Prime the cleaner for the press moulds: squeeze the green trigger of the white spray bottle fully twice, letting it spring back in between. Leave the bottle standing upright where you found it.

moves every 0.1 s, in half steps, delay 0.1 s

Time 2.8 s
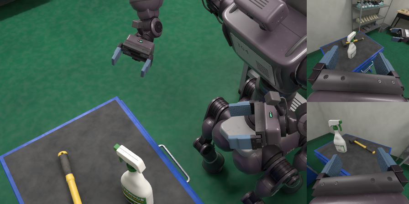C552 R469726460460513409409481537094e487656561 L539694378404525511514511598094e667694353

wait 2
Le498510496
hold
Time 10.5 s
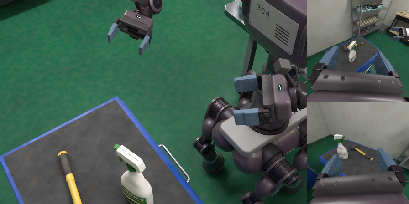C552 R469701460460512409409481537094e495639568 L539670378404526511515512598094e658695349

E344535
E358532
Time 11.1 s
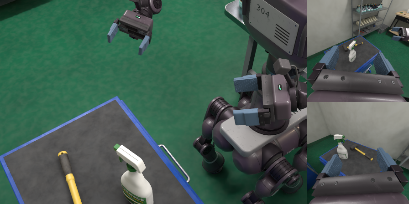C552 R469701460460512409409481537094e495639568 L539670378404526511515512598094e658695349

hold
hold
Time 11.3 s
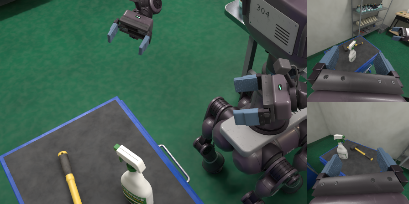C552 R469701460460512409409481537094e495639568 L539670378404526511515512598094e658695349

hold
hold
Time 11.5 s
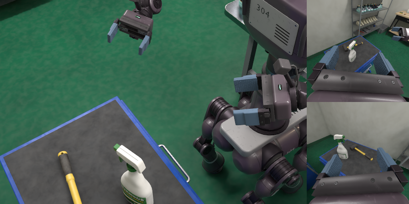C552 R469701460460512409409481537094e495639568 L539670378404526511515512598094e658695349

hold
L496500502503496492500
L492502504506494482500
L487504508510490473500
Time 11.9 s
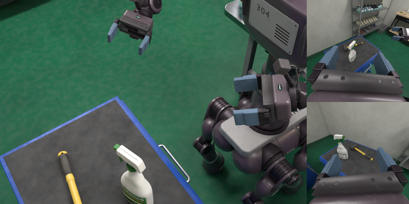C552 R469701460460512409409481537094e495639568 L539670379404527511514511598094e658694349

L484510511514486468500
L480512513512482467500
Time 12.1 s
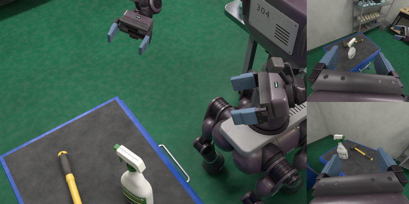C552 R469701460460512409409481537094e495639568 L537670379407536509512507599094e655690348

L476514515512482467500
L472514517512480467500
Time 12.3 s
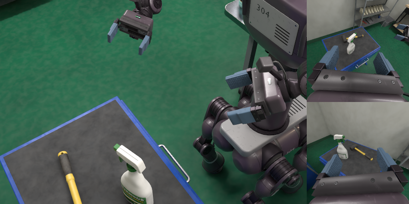C552 R469701460460512409409481537094e495639568 L536672380411546505506501600094e649687347

L470518517513476470500
L469522519510474473500
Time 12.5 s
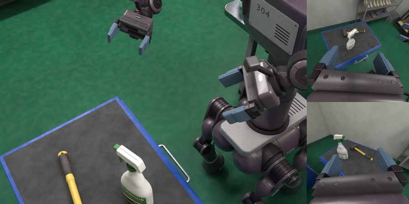C552 R469701460460512409409481537094e495639568 L533673382417556502499496600094e641685346

L465526521509472474500
L459530522508468476500
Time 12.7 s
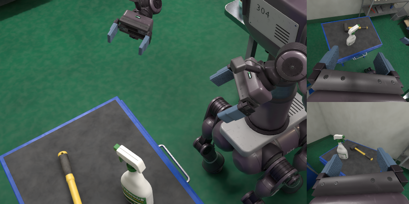C552 R469701460460512409409481537094e495639568 L529676384425565495487493599094e628683345

L455534524505466479500
L452540524503464482500
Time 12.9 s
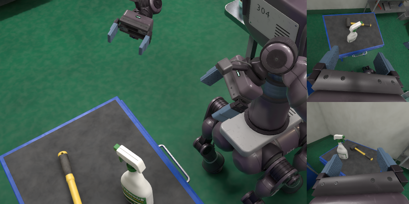C552 R469701460460512409409481537094e495639568 L526678386430570490478492597094e623682345

L448544523501464486500
L443550523498462489500
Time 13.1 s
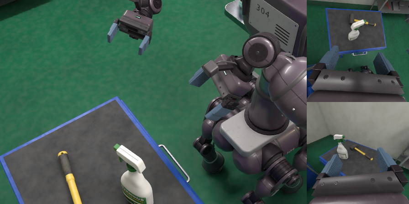C552 R469701460460512409409481537094e495639568 L521682388436575483466492594094e613682347

L437556521495462494500
L434564518491462498500
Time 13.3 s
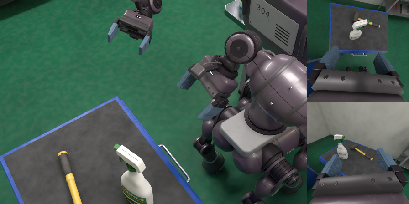C552 R469701460460512409409481537094e495639568 L515687391442577474453494588094e603683349

L429568515488462503500
L428574509484464508500
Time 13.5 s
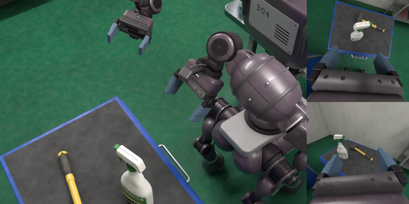C552 R469701460460512409409481537094e495639568 L509693393447577465442497581094e593685352

L425580504480468513500e431508539
L426584495477474518500e445494534
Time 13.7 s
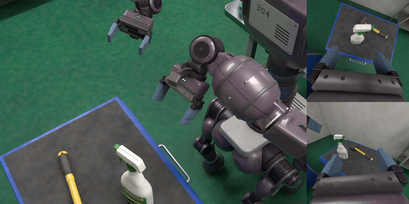C552 R469701460460512409409481537094e495639568 L501701394451574454432500573094e584688356

L428582486475480521500e453494530
L440576480476488522500e464508525
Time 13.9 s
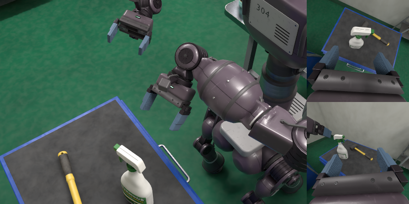C552 R469701460460512409409481537094e495639568 L494709394452567443425501566094e578687360

L449564477480496520500e474502518
L467544481485500516500e484500511
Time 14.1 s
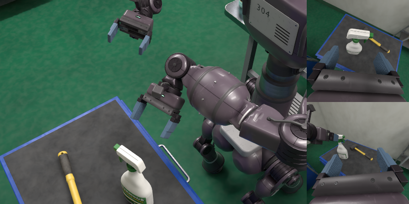C552 R469701460460512409409481537094e495639568 L487717392451558435421501561094e574688363

L480528487490502510500
hold
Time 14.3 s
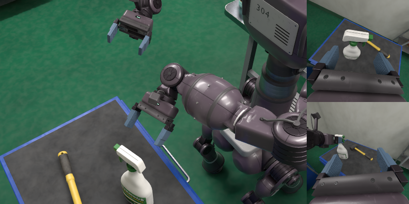C552 R469701460460512409409481537094e495639568 L483722390448551432421500561094e572688364

L497506498
L501500498500500500500
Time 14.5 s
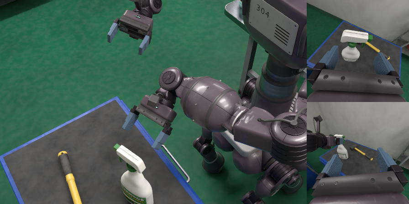C552 R469701460460512409409481537094e495639568 L482724389446548431421500562094e572688365

hold
hold
L499522494
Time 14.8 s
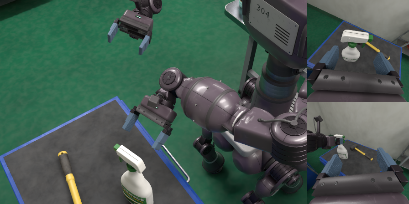C552 R469701460460512409409481537094e495639568 L482724389446548431421500561094e572688365

L498542486500498500500
L491560471
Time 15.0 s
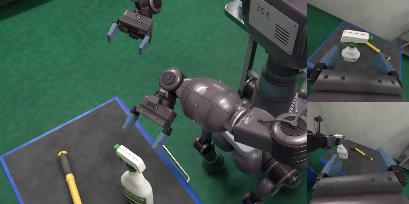C552 R469701460460512409409481537094e495639568 L482725389446548431421500561094e572689365

L479560457500498500500
L473550455
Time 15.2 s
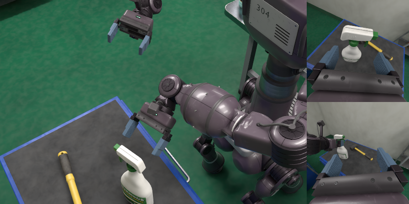C552 R469701460460512409409481537094e495639568 L481731386447548431421500561094e572692365

L473534460
L475520469
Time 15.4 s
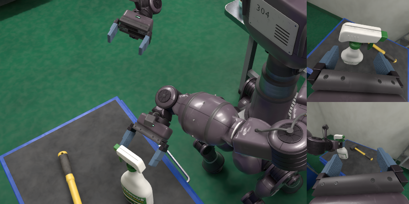C552 R469701460460512409409481537094e495639568 L478737380447549430420500560094e572696365

L481516476
L486510482
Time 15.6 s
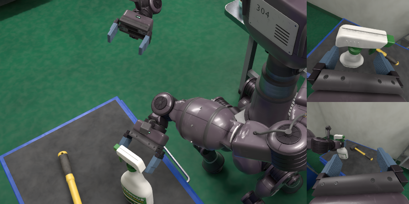C552 R469701460460512409409481537094e495639568 L475739378447548430420500560094e572697365

L491506488
L495502494
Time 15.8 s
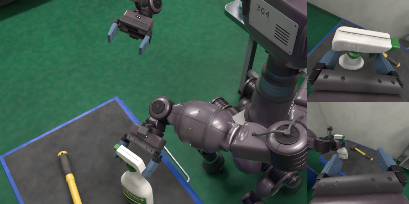C552 R469701460460512409409481537094e495639568 L474740376447549430420500560094e572698366

hold
L500500500
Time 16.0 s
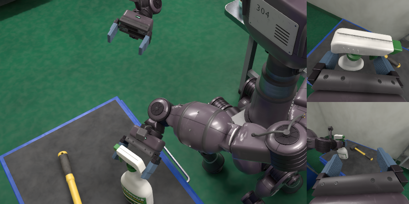C552 R469701460460512409409481537094e495639568 L474740375447548430420500560094e572698366

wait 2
L500500500500500500460
L500500500500500500460
L500500500500500500460
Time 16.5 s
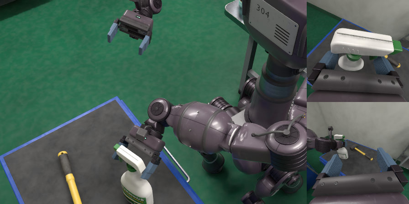C552 R469701460460512409409481537094e495639568 L474740375447548430420500560094e572698366

hold
L500500500500500500460
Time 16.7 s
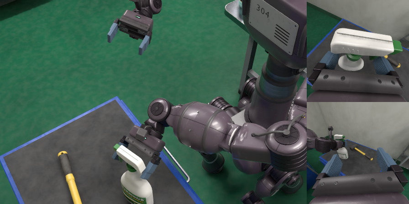C552 R469701460460512409409481537094e495639568 L474740375447548430420500560078e572698366

L500500500500500500472
hold
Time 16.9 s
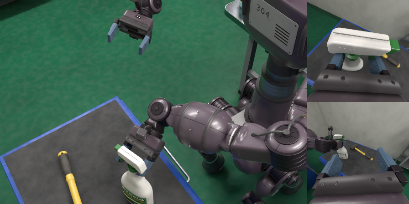C552 R469701460460512409409481537094e495639568 L474740375447548430420501560055e572698366

hold
hold
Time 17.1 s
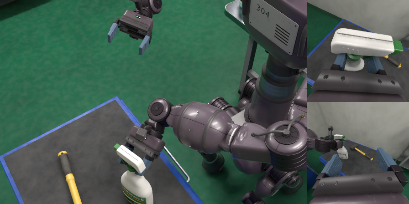C552 R469701460460512409409481537094e495639568 L474740375447548430420501560053e571698366

hold
L500500500502500501521
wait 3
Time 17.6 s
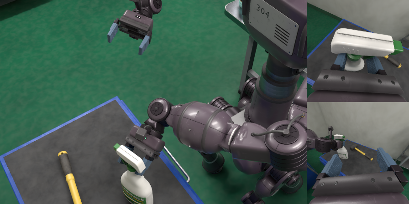C552 R469701460460512409409481537094e495639568 L474740375448548430420501560052e571698366

hold
hold
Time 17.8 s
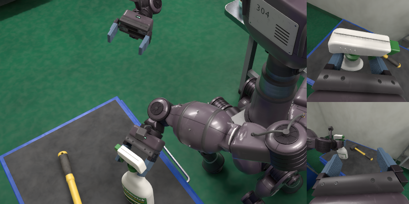C552 R469701460460512409409481537094e495639568 L474740375447548430420501560073e572698366

hold
L500500500500500500470
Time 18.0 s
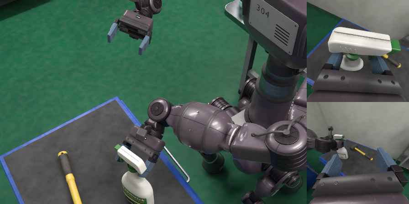C552 R469701460460512409409481537094e495639568 L474740375447548430420500560073e572698366

hold
hold
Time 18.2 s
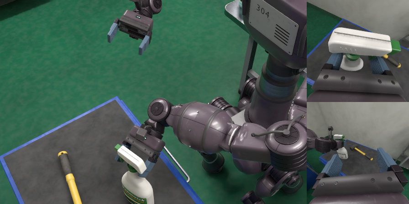C552 R469701460460512409409481537094e495639568 L474740375447548430420500560073e572698366

hold
hold
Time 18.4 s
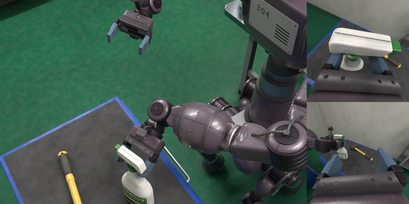C552 R469701460460512409409481537094e495639568 L474740375447548430420500560067e572698366

L500500500
hold
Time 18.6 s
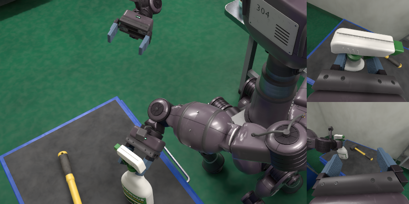C552 R469701460460512409409481537094e495639568 L474740375448548430420501560053e572698366

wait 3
L499498502502500501540
L499498502502500501540
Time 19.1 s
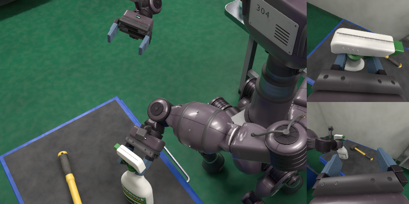C552 R469701460460512409409481537094e495639568 L474740375448548430420501560052e571698366

L499498502500500503540
L500498500500500503539
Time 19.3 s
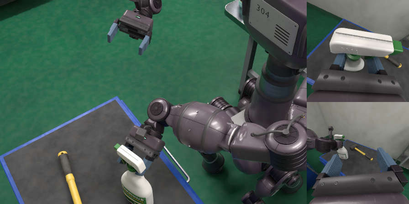C552 R469701460460512409409481537094e495639568 L474740376448548430420501560074e571698366

L501502498502500501500
hold
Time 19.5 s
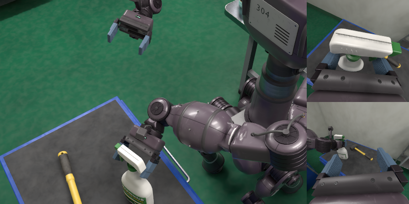C552 R469701460460512409409481537094e495639568 L474740375447548430420500560092e571698366

hold
hold
L505498506
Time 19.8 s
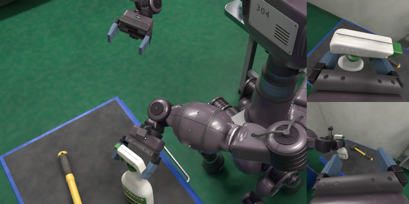C552 R469701460460512409409481537094e495639568 L474740375447548430420500560094e572698366

L515492521e500490500
L527482540502500497500e502484497
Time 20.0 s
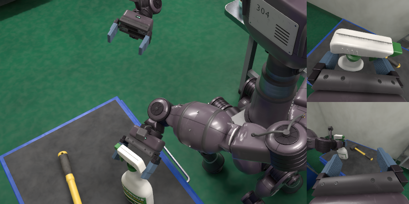C552 R469701460460512409409481537094e495639568 L474740376447548430420500560094e572698366

L540470557509500494500e504478495
L548464566516500489500
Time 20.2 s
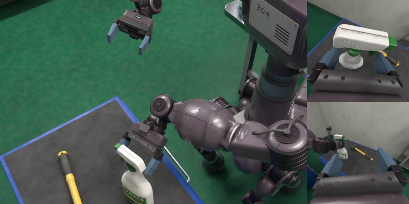C552 R469701460460512409409481537094e495639568 L478738381448550431420500560094e572695365

L550458567520500487500
L549460569522500484500
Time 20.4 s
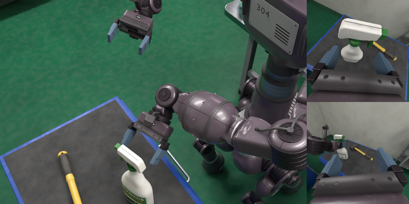C552 R469701460460512409409481537094e495639568 L483734388450556434420499560094e573693364

L549460569523500482500
L546462562522500484500
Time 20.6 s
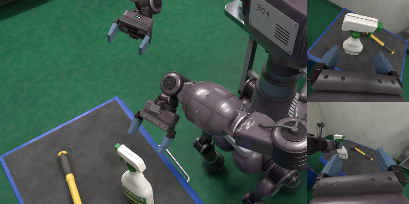C552 R469701460460512409409481537094e495639568 L486731393452561437420499560094e573692364

L537468550517500488500
L525480533512498491500
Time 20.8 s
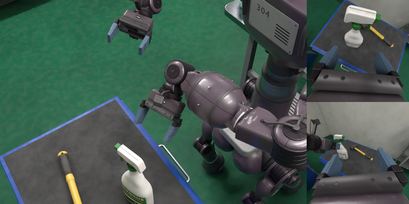C552 R469701460460512409409481537094e495639568 L491727399456569442420499560094e573690364

L511492516
L502498504
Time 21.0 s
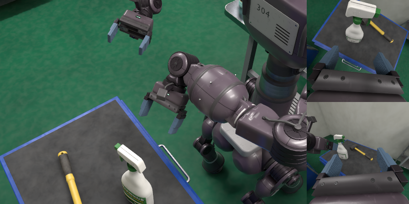C552 R469701460460512409409481537094e495639568 L494724403458572445420499560094e572690364

hold
hold
